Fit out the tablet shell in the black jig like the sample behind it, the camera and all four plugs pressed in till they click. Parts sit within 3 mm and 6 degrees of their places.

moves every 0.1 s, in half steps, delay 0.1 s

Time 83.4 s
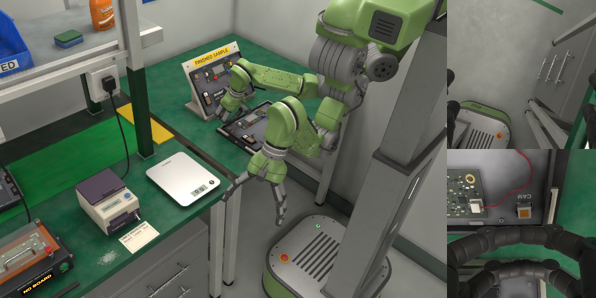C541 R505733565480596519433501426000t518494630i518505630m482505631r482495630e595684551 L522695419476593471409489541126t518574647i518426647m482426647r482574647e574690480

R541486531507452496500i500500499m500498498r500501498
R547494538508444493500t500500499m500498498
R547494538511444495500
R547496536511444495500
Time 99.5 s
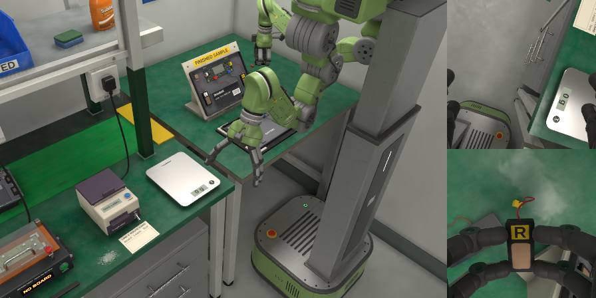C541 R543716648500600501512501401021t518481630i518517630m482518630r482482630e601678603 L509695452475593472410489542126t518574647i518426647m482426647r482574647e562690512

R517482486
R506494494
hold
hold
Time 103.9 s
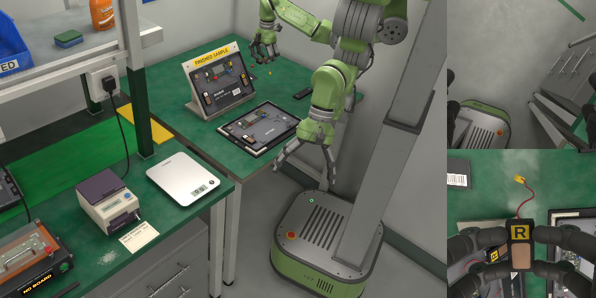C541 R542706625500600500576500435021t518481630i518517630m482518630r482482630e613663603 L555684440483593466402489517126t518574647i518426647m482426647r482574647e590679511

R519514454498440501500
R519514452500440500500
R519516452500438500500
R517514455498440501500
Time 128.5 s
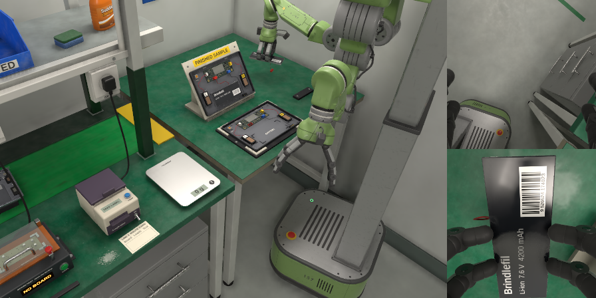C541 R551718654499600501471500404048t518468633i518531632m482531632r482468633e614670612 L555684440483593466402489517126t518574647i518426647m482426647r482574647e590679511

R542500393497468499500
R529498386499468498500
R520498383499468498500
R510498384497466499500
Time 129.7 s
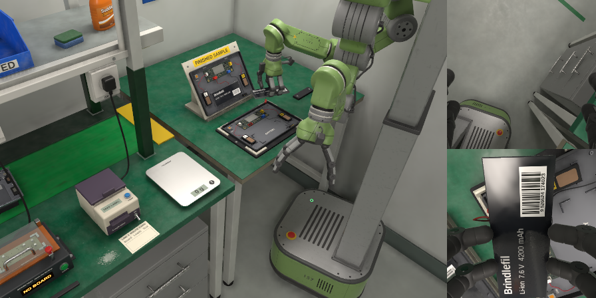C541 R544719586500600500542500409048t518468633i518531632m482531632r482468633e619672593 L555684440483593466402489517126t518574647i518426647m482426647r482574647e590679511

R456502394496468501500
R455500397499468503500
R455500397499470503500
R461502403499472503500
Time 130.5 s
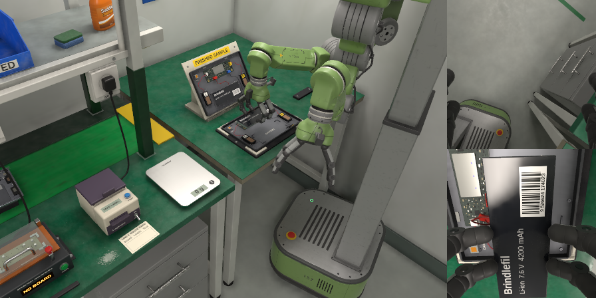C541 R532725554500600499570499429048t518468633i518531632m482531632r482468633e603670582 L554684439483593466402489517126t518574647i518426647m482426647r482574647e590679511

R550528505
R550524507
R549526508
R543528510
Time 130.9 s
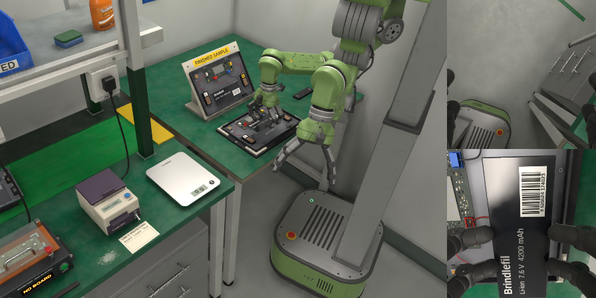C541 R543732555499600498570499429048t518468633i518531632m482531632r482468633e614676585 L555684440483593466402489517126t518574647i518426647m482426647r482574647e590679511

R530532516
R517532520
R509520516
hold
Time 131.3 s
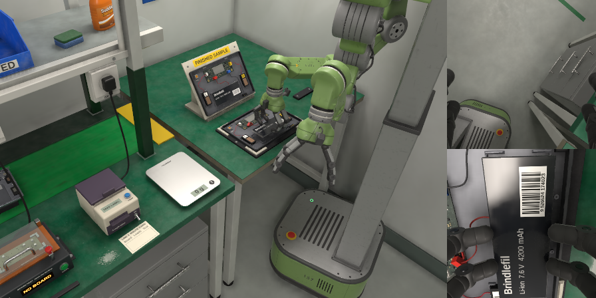C541 R547738558499600498570499429048t518468633i518531632m482531632r482468633e619679587 L555684440483593466402489517126t518574647i518426647m482426647r482574647e590679511

hold
R500498500
Ri500486494r500513496
R502502499
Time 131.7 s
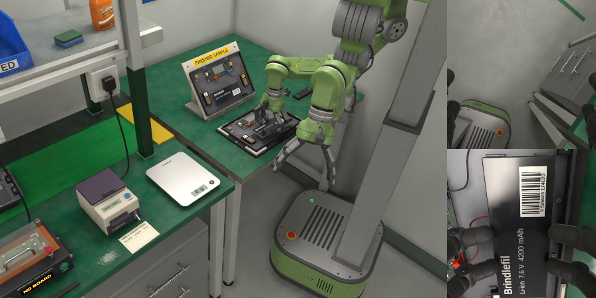C541 R547738558499600498570499429048t518468633i518531632m482531632r482468633e619679587 L555684440483593466402489517126t518574647i518426647m482426647r482574647e590679511

R503510501503500501500
R503516501
R502516499502498499500
R502512499
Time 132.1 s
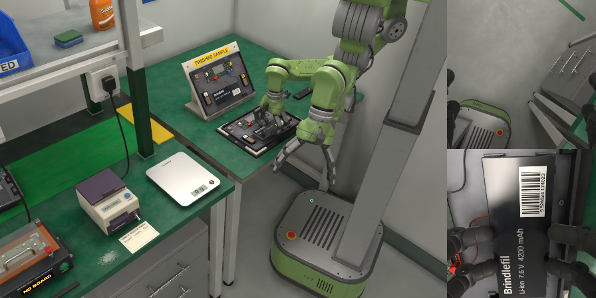C541 R547741558499600500571500429048t518468633i518531632m482531632r482468633e619679587 L555684440483593466402489517126t518574647i518426647m482426647r482574647e590679511

R503510501
R503508501
hold
hold
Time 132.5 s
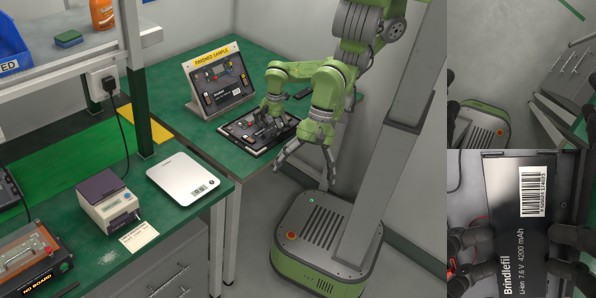C541 R547743558499600500571500430048t518468633i518531632m482531632r482468633e619680587 L555684440483593466402489517126t518574647i518426647m482426647r482574647e590679511

hold
hold
hold
Rt500505498i500492497m500493498r500507498
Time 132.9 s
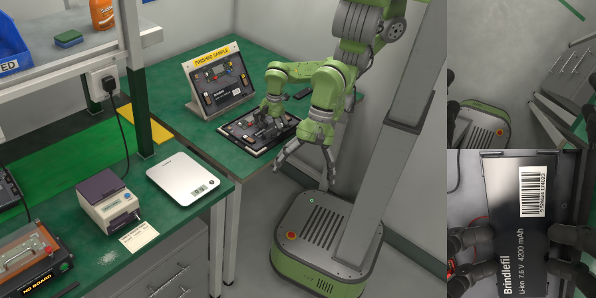C541 R547743558500600500571500430048t518468633i518531632m482531632r482468633e619680587 L555684440483593466402489517126t518574647i518426647m482426647r482574647e590679511

Rt500501500i500499500m500499500r500501500
Rt500499501i500501501m500501501r500499501
Rt500499502i500501502m500501502r500499502
hold
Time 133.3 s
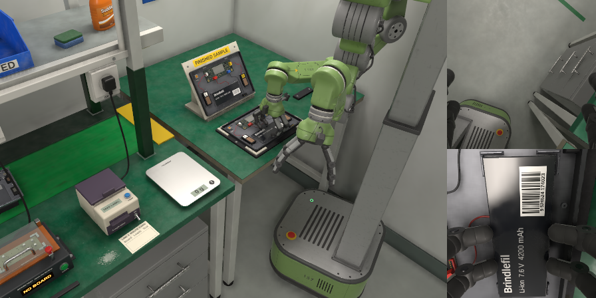C541 R547743558499600500571500430050t518467634i518532634m482532634r482467635e619680587 L555684440483593466402489517126t518574647i518426647m482426647r482574647e590679511

Ri500501501m500501501r500499500
R503496501t500499500i500502501m500502500r500499500
R503486501i500502500
R500470500501502502500r500499500
R498452501501508502500i500501500r500499500
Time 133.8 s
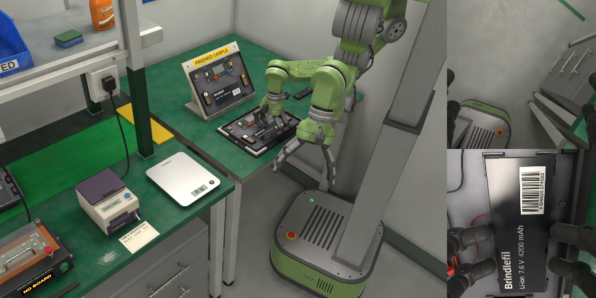C541 R547739558499600500571501429053t518466634i518534634m482534634r482466634e619679587 L555684440483593466402489517126t518574647i518426647m482426647r482574647e590679511

R490450503502520506500
R477466507504538511500
R468486510503552516500
R463496509501558516500
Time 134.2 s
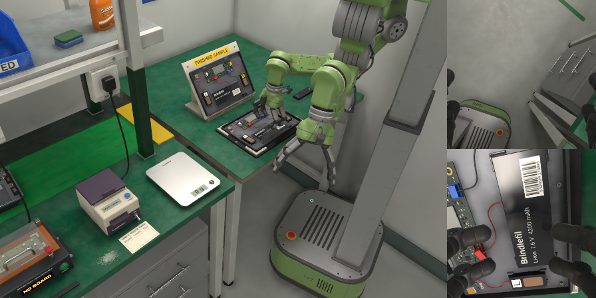C541 R542732559492600503550507414053t518466634i518535634m482534634r482466634e618679587 L555684440483593466402489517126t518574647i518426647m482426647r482574647e590679511

R463498509500558519500
R463500509498556520500
R464500511496556520500
R464500511495558523500
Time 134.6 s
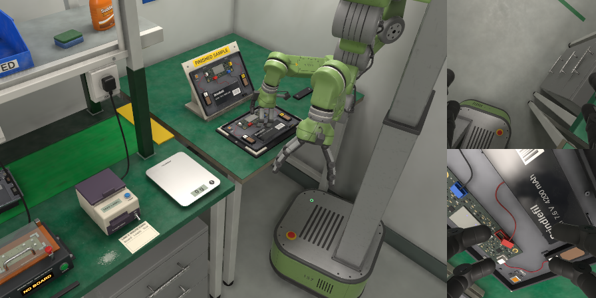C541 R533732561481598507509509401053t518466634i518535634m482534634r482466634e616680586 L555684440483593466402489517126t518574647i518426647m482426647r482574647e590679511

R468500510493554523500
R469500510492548521500
R475500508493540517500
R483498505493528513500
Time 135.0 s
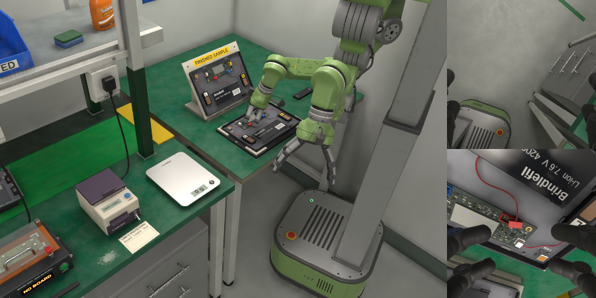C541 R526732563470595511472503404053t518466634i518535634m482534634r482466634e616682586 L555684440483593466402489517126t518574647i518426647m482426647r482574647e590679511

R492500502496514508500
R499500503499506503500
hold
hold
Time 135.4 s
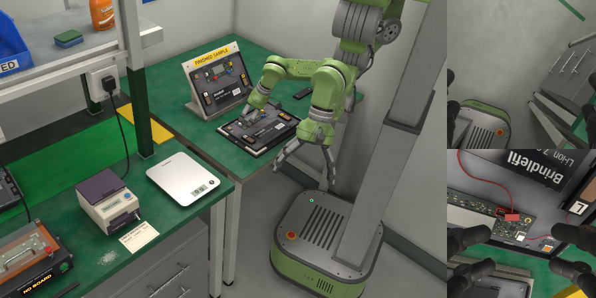C541 R525732564468594512466500406053t518466634i518535634m482534634r482466634e616682586 L555684440483593466402489517126t518574647i518426647m482426647r482574647e590679511

hold
R501510510503504510500t500505496i500495496m500495496r500504496
R501520516505506517500t500511496i500490496m500490496r500510496
R503524516505506515500t500511497i500489497m500489497r500511497
R501520510503504510500i500494499m500494499r500506499
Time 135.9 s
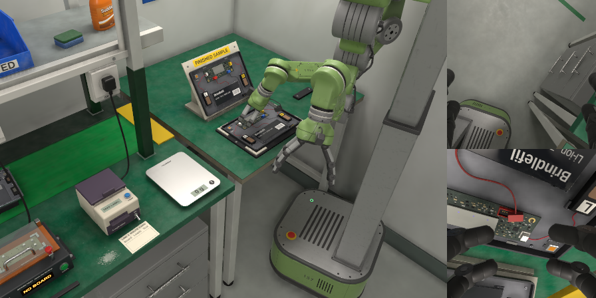C541 R524735566462591515463500407039t518473631i518528631m482528631r482472631e620684587 L555684440483593466402489517126t518574647i518426647m482426647r482574647e590679511

R502520506t500504500i500495500m500495500r500505500
R501518502t500504499i500498499m500498499r500502499
R500510500t500499500i500498500m500498500r500502500
Ri500497499m500497499r500503499
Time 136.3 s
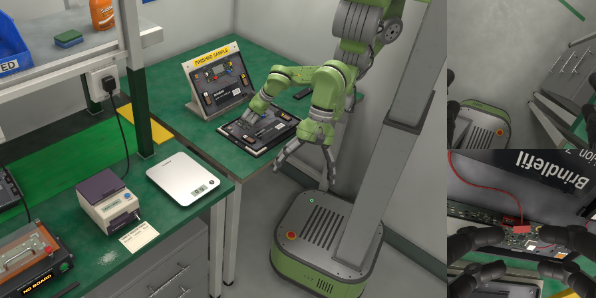C541 R524739567459590517462500408027t518480630i518522630m482522630r482478630e620685587 L555684440483593466402489517126t518574647i518426647m482426647r482574647e590679511

Rt500501498i500492497m500492497r500508497
Rt500501500i500499500m500499500r500501500
Rt500502500i500499501m500500501r500501501
Rt500504501i500497502m500498502r500503502
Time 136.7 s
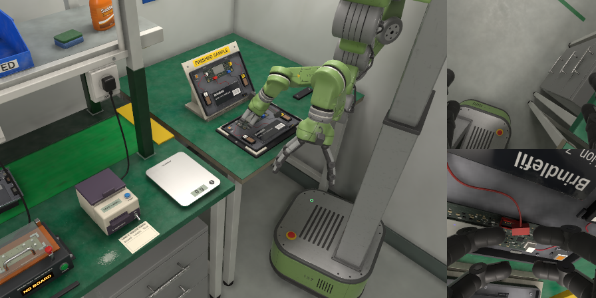C541 R524739567459590517462500408023t518479630i518518629m482518629r482482629e620685587 L555684440483593466402489517126t518574647i518426647m482426647r482574647e590679511

hold
Rt500504500i500495500m500496500r500505500
Rt500504500i500495500m500495500r500505500
Rt500504500i500495500m500495500r500505500
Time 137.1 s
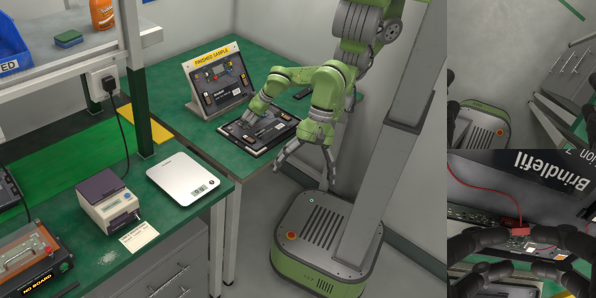C541 R524739567459590517462500408016t518483630i518515631m482516630r482485631e620685587 L555684440483593466402489517126t518574647i518426647m482426647r482574647e590679511

Rt500503500i500495500m500495500r500505500
Rt500499500i500499500m500495500r500505500
R503500501i500500499m500495500r500505500
Rm500495500r500505500
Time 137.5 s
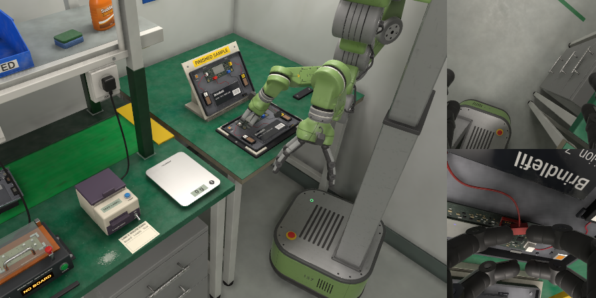C541 R524739567459590517462500408011t518485631i518512631m482509630r482492631e620685587 L555684440483593466402489517126t518574647i518426647m482426647r482574647e590679511

Rt500501500i500499500m500499500r500501500
Rt500504499i500495499m500497498r500503498
Rt500503500i500498500m500497500r500502499
Rt500503499i500498498m500497499r500503498
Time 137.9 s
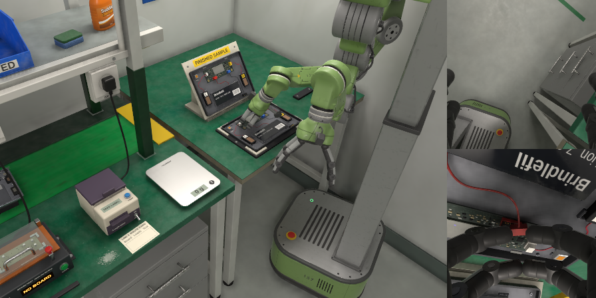C541 R524739567459590517462500408010t518485631i518512631m482507630r482494631e620685587 L555684440483593466402489517126t518574647i518426647m482426647r482574647e590679511

Rt500504498i500494496m500495497r500506497
Rt500506497i500491495m500492495r500509495
Rt500506496i500491495m500492495r500509495
R503492501t500507496i500490495m500491495r500509495
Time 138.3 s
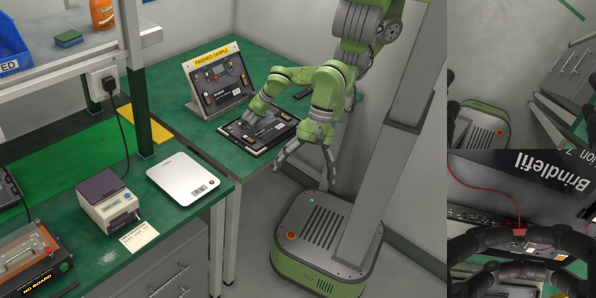C541 R524739567459590517462500408010t518486631i518512631m482506630r482495630e620685587 L555684440483593466402489517126t518574647i518426647m482426647r482574647e590679511

R503484501500502500500
R501482504497506497500
R502484506493512492500
R503490510489524487500
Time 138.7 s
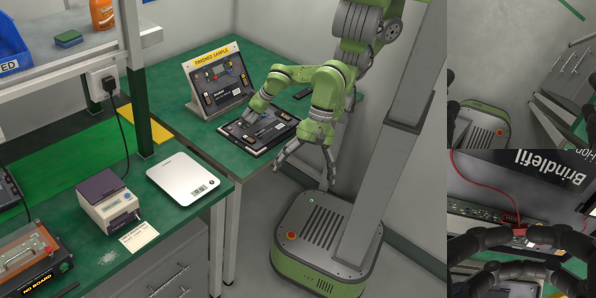C541 R524737567461591517459499409010t518486631i518512631m482506630r482495630e619684587 L555684440483593466402489517126t518574647i518426647m482426647r482574647e590679511

R505496515488532483500
R505500515488536481500
R504502513488536481500
R503502510491528484500
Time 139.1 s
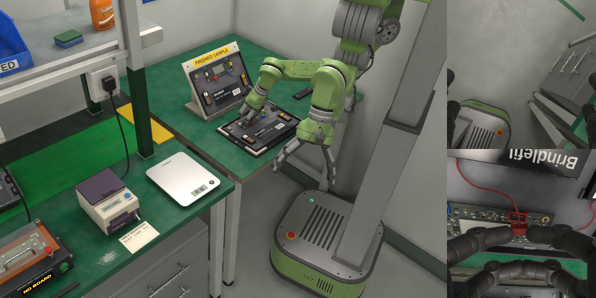C541 R525736570477596516439498421010t518486631i518512631m482506630r482495630e611681586 L555684440483593466402489517126t518574647i518426647m482426647r482574647e590679511

R502502508495518489500
R503500503498510494500
hold
hold
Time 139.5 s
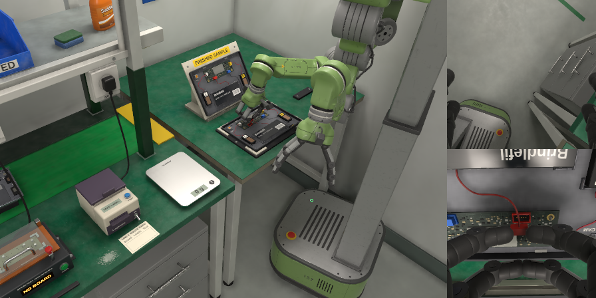C541 R526737571485598515430500429010t518486631i518512631m482506630r482495630e608680585 L554684440483593466402489517126t518574647i518426647m482426647r482574647e590679511

hold
hold
R503510501499502503500t500512493i500484491m500486491r500515491
R502518499497502503500t500517489i500477484m500478484r500522483
R502518499497502503500t500519487i500474481m500476481r500524480
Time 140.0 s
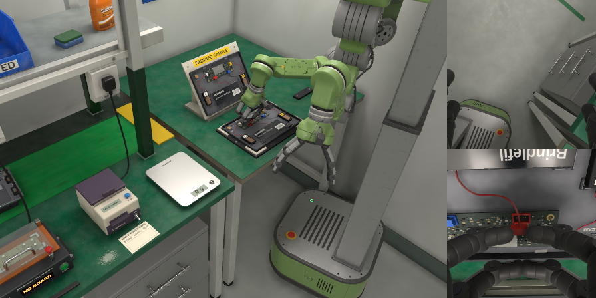C541 R526738571485598514429499430010t518486631i518512631m482506630r482495630e609681585 L555684440483593466402489517126t518574647i518426647m482426647r482574647e590679511

R500512500t500519486i500473480m500476481r500524480
R503510501m500476481
R503512501t501519486
R503516501
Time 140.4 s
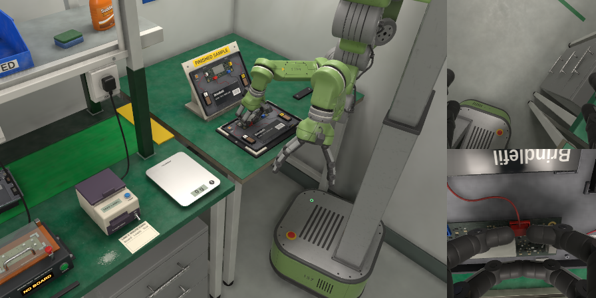C541 R526741571484598513428498430010t517487632i518512631m482506630r482496630e609681586 L555684440483593466402489517126t518574647i518426647m482426647r482574647e590679511

R503522503
R505524503
R505520503
R504510501
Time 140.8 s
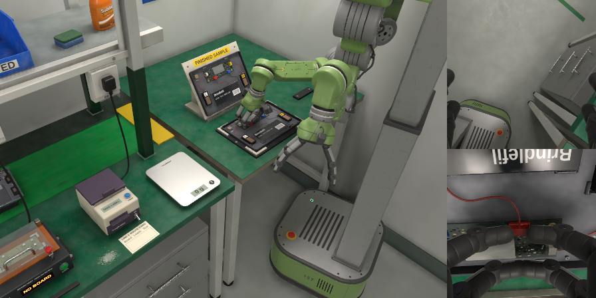C541 R525742571483598513429497430010t519486631i518512630m482506630r482496630e609681586 L555684440483593466402488517126t518574647i518426647m482426647r482574647e590679511

R504500501
R504498501
hold
hold
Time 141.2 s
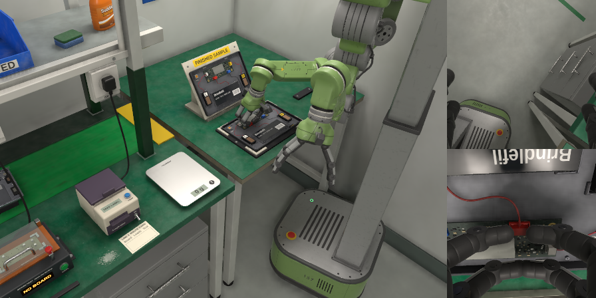C541 R525741571484598513429498430010t519486632i518512631m482506630r482496630e609682586 L554684440483593466402489517126t518574647i518426647m482426647r482574647e590679511

Rt500515490i500479486m500481487r500520486
Rt500505497i500492496m500493496r500508496
Rt500499500i500500501m500500501r500500501
Rt500498500i500501500m500501500r500499500
Rt500498500i500502500m500501499r500498499
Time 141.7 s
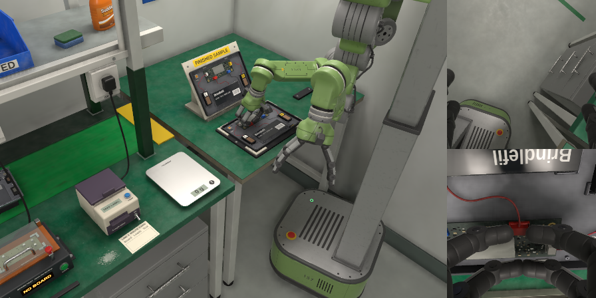C541 R526741571484598513429498430011t519486631i518512631m482507631r482494632e609682586 L555684440483593466402489517126t518574647i518426647m482426647r482574647e590679511

Rt500497500i500503500m500501499r500498499
Rt500495500i500506500m500508500r500491500
Rt500496499i500506500m500510500r500489500
Rt500499499i500503499
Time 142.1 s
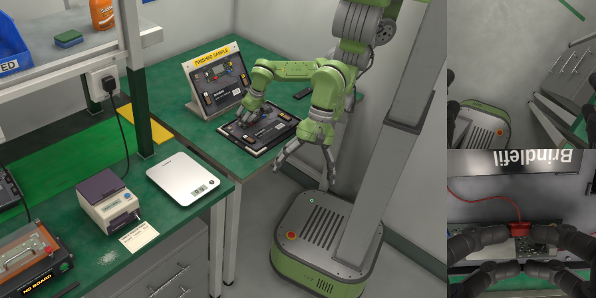C541 R526741571484598513428498430019t519481632i518516631m482511630r482489631e609682586 L555684440483593466402489517126t518574647i518426647m482426647r482574647e590679511

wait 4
Rt500501500
hold
hold
R503496501
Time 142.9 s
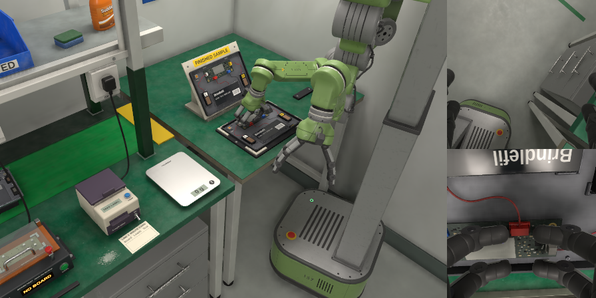C541 R526741571484598513428498430020t519482631i518518630m482518630r482482631e609682586 L555684440483593466402489517126t518574647i518426647m482426647r482574647e590679511

R501492502497500499500
R501492502494500494500
R499496504488500487500
R499500504483500480500
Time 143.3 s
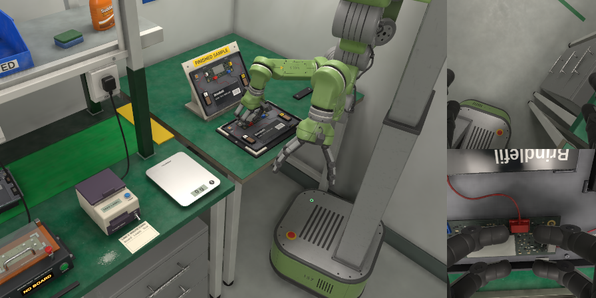C541 R525740571489599509428498430020t519482631i518518630m482518630r482482631e607680586 L555684440483593466402489517126t518574647i518426647m482426647r482574647e590679511

R499502504486498481500
R499500503489498485500
R501500502493500492500
R503498501
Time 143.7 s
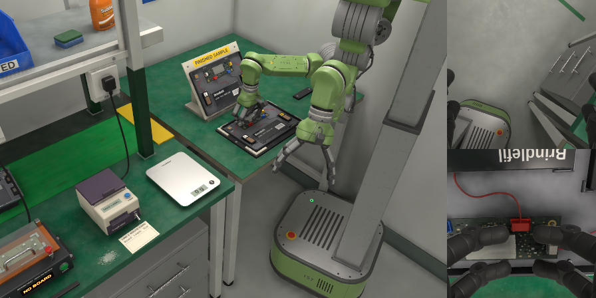C541 R525741571500600500429500430020t519482631i518518630m482518630r482482631e601678587 L554684440483593466402489517126t518574647i518426647m482426647r482574647e590679511

hold
hold
R504478501t500497500i500503500m500503500r500497500
R507454502499500503500t500491500i500508500m500509500r500492500
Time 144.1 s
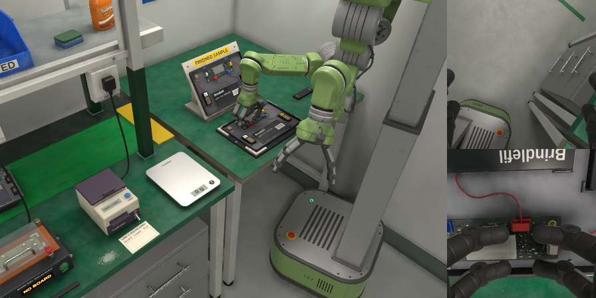C541 R526741571500600500429500430020t519482631i518518630m482518630r482482631e601678587 L555684440483593466402489517126t518574647i518426647m482426647r482574647e590679511

R520434502498500507500t500487500i500514500m500514500r500487500
R538426507497500511500t500486506i500517508m500517508r500483508
R555422508497498516500t500486512i500518515m500518515r500482515
R564422511496498520500t499482514i500518514m500517514r500482513
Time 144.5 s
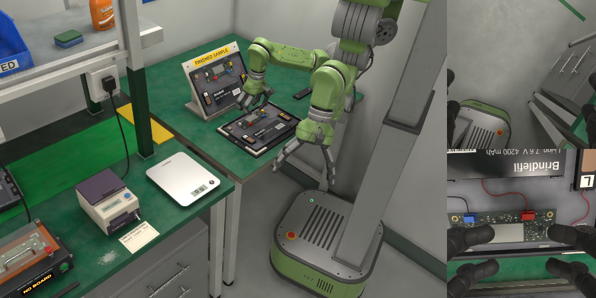C541 R532724572491600498429492430057t519464637i518537639m482538639r482463639e611679589 L554684440483593466402489517126t518574647i518426647m482426647r482574647e590679511

R568424510496500522500t499481509i500517508m500517508r500483507
R566426511496500520500t500484504i500514503m500514503r500485503
R562434510495498518500t500491501r500490501
R553442509497498516500t500495500i500505500m500505500e566494515
